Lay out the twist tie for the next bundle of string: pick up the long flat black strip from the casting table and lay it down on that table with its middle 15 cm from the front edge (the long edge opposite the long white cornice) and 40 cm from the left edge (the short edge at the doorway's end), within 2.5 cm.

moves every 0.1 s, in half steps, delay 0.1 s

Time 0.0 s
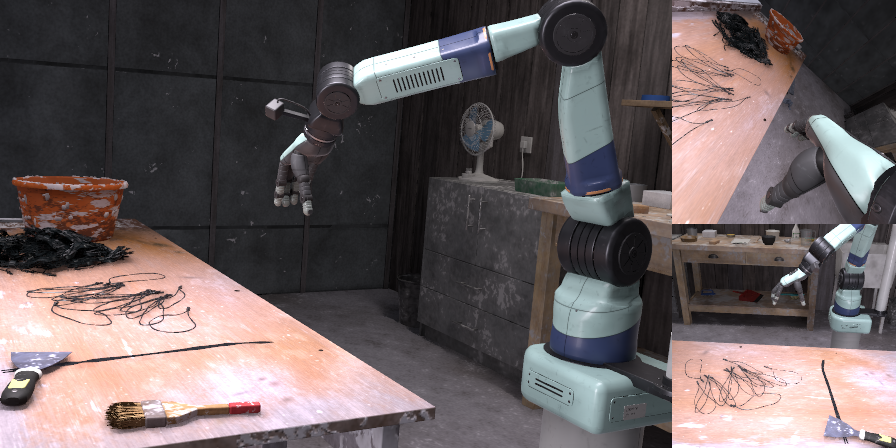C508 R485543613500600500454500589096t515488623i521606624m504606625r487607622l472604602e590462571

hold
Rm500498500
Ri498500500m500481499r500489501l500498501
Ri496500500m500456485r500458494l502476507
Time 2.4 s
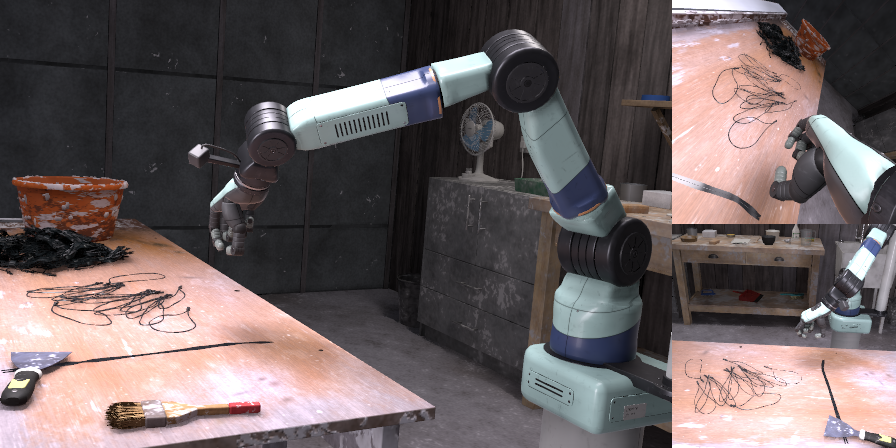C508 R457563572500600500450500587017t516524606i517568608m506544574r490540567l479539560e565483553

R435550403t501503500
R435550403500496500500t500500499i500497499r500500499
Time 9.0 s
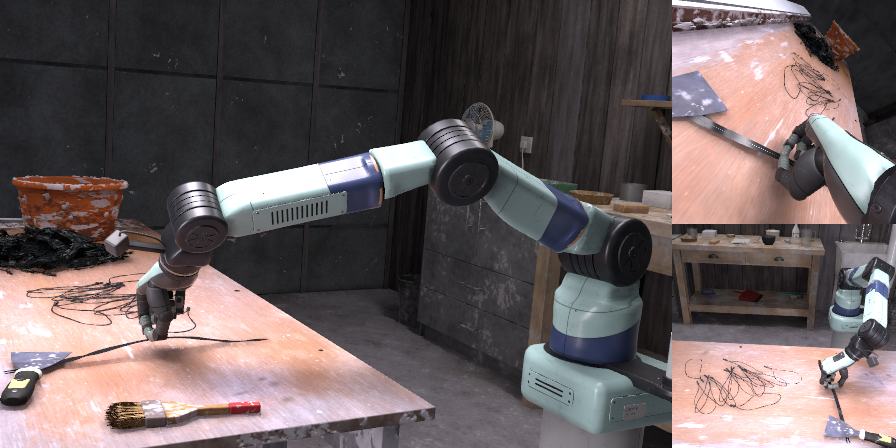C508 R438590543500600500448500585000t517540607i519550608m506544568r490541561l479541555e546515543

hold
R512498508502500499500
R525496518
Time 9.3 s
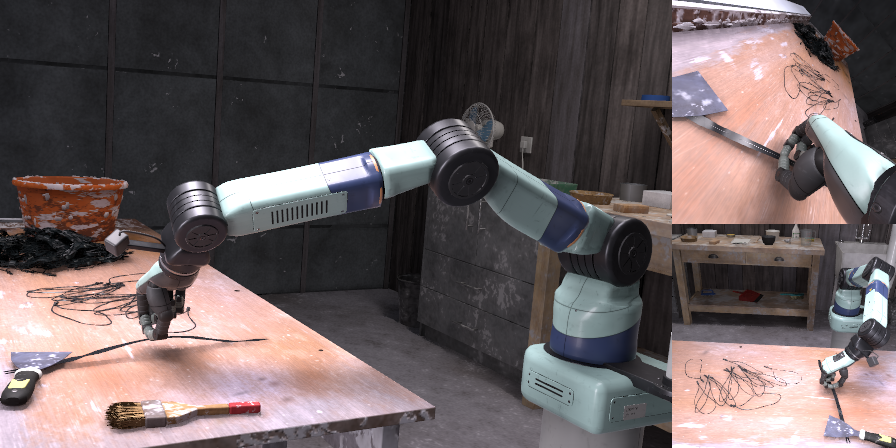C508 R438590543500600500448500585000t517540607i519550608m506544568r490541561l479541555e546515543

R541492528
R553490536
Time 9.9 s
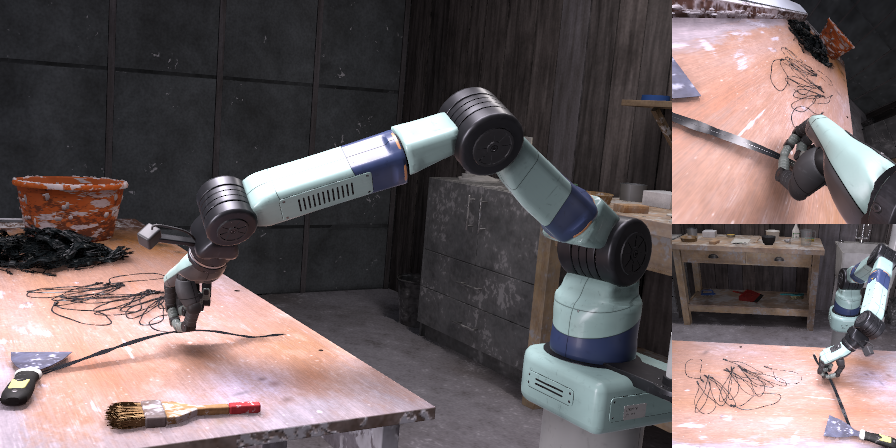C508 R451587552500600500446500584000t517540607i519550608m506544568r490541561l479541555e558497543

R543418552502470499500
R529412551500462497500
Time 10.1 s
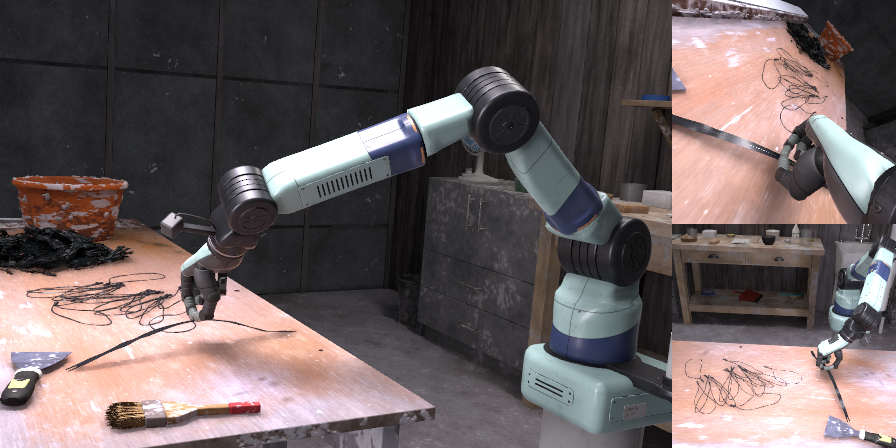C508 R455581556500600500441500581000t517540607i519550608m506544568r490541561l479541555e563489546

R520424549502454499500
R515442550500452500500
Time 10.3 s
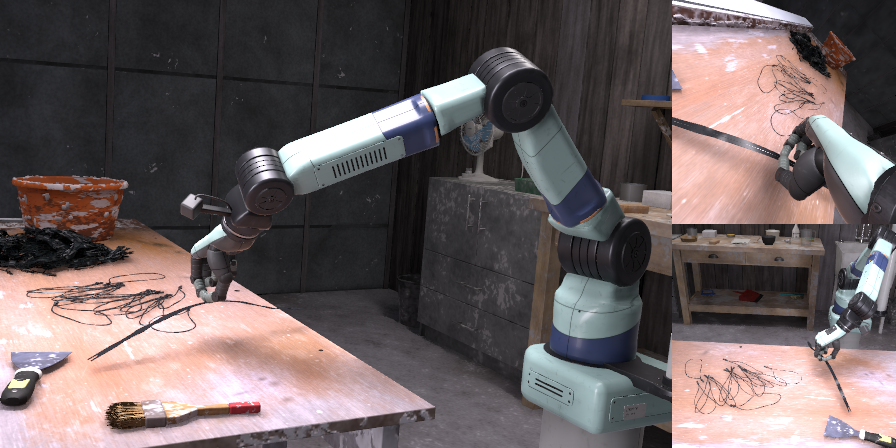C508 R457574560500600500433500574000t517540607i519550608m506544568r490541561l479541555e567483551

R514464551500450500500
R512480552499450498500
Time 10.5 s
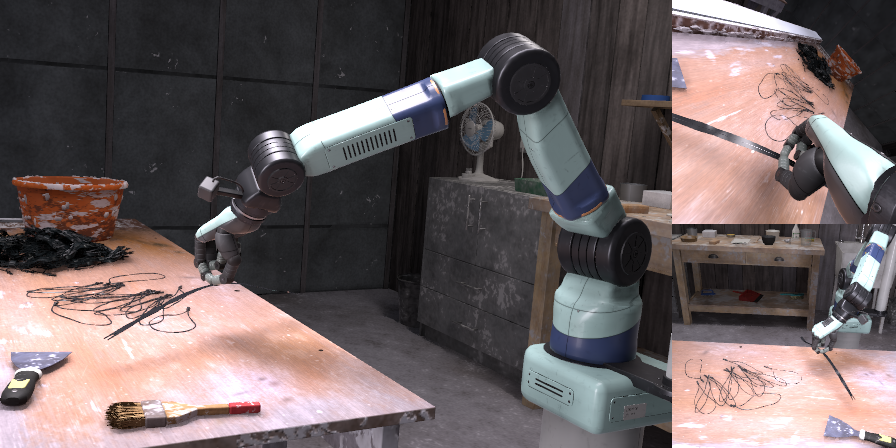C508 R459570564500600501424500565000t517540607i519550608m506544568r490541561l479541555e569478557

R512494552499450498500
R512504552500450500500
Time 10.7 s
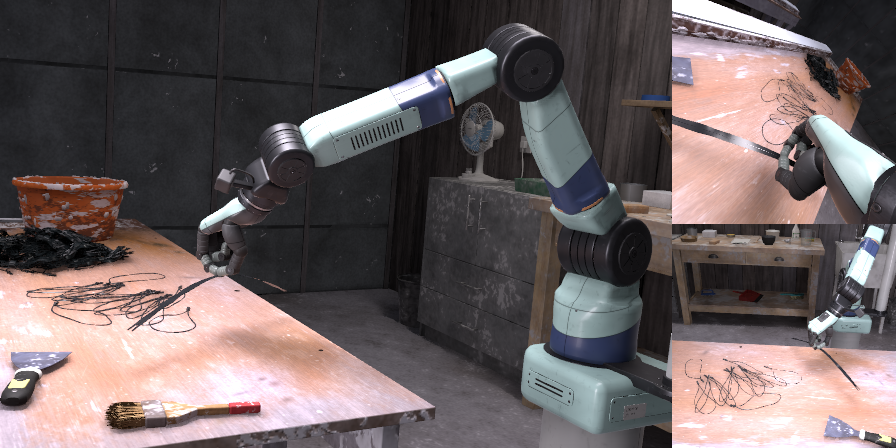C508 R460569568501600500415501553000t517540607i519550608m506544568r490541561l479541555e571474563

R512520549498450501500
R510536546498450501500
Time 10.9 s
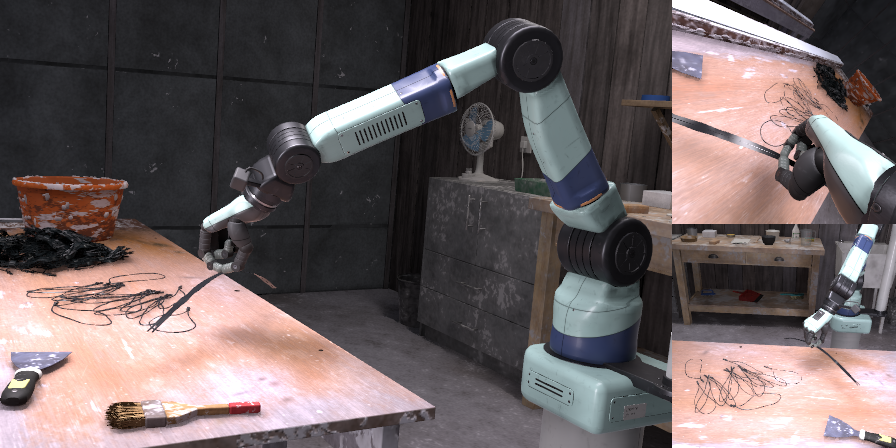C508 R461569572501600501409501541000t517540607i519550608m506544568r490541561l479541555e571472569

R509560539498452501500
R508578532500454500500
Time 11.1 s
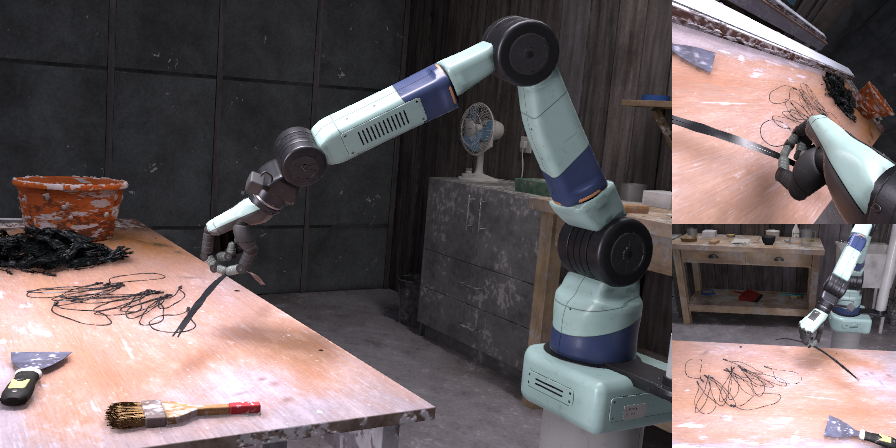C508 R461572576501600500404501528000t517540607i519550608m506544568r490541561l479541555e570471575

R508588525500462500500
R505588519498470501500
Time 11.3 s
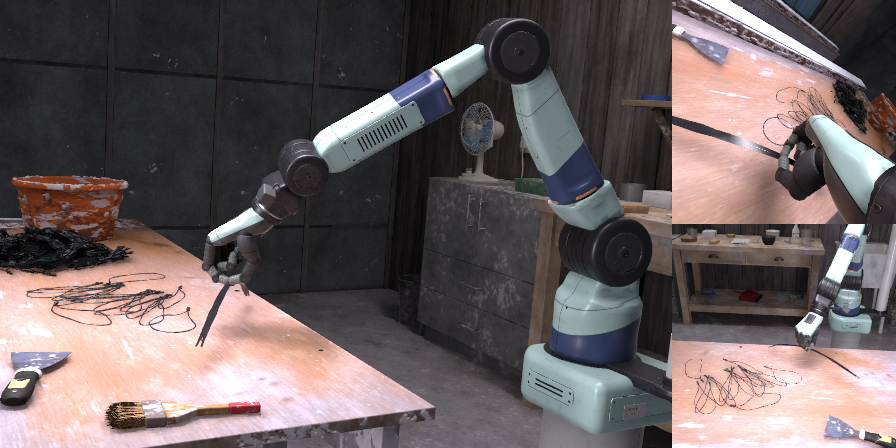C508 R462578578501600501401501516000t517540607i519550608m506544568r490541561l479541555e567472581

R503580510498482501500
R502570506
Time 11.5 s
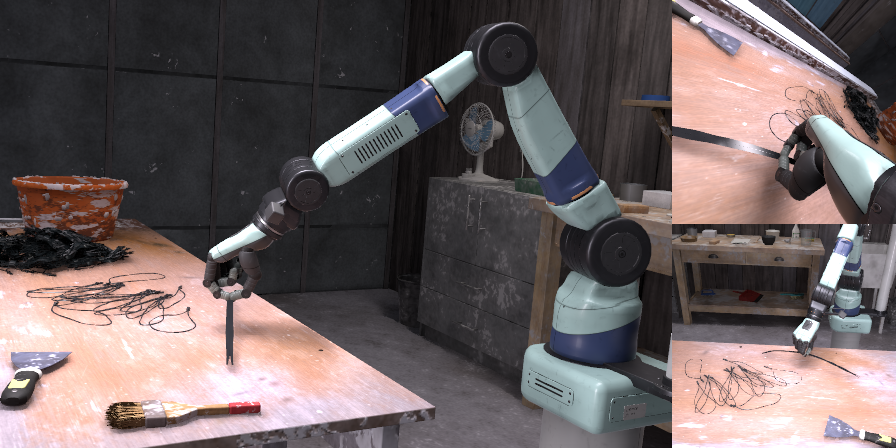C508 R462585580501600501400501508000t517540607i519550608m506544568r490541561l479541555e564474585

R501556502500496500500
R501540502
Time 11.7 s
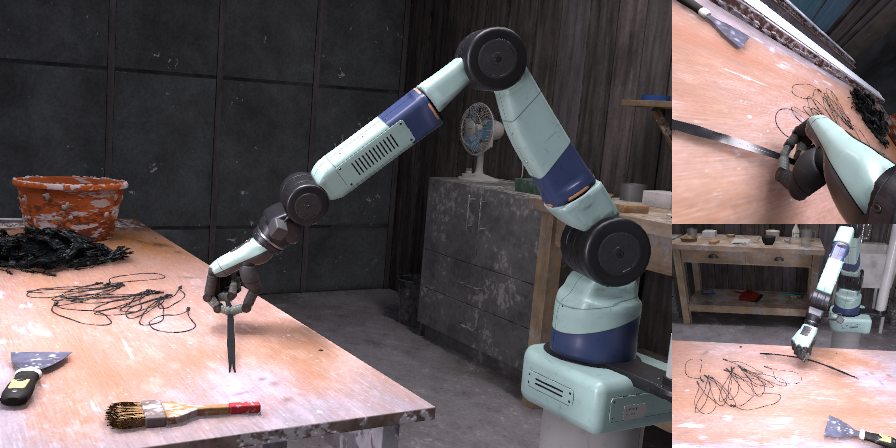C508 R463591580501600500400501506000t517540607i519550608m506544568r490541561l479541555e561476585

R500526500
hold
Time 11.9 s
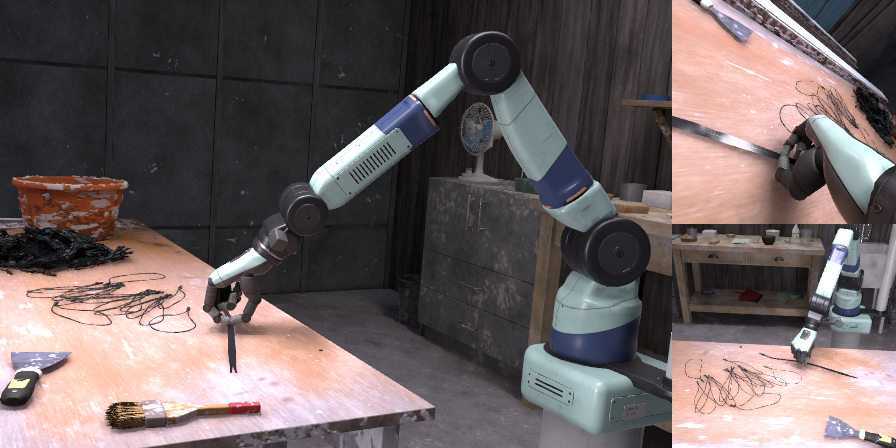C508 R463594580501600500400501506000t517540607i519550608m506544568r490541561l479541555e560477584

R500506500
hold
